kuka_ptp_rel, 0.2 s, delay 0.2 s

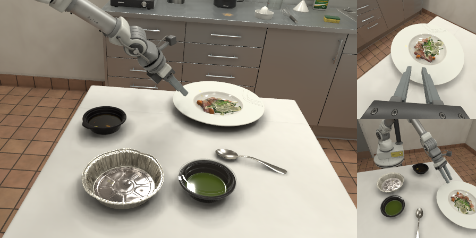R joints -38 43 -9 83 31 14 151, 631 397 82, 55 39 -74, 58 -82 0, 28. Torso joints 275. Camera 622 -560 555, 1 85 -52, 100 3 7

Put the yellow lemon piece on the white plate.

PTP_REL {A1 0.74, A2 -5.60, A3 0.88, A4 7.98, A5 -0.03, A6 0.59, A7 -2.09}
GRIP(33.0)
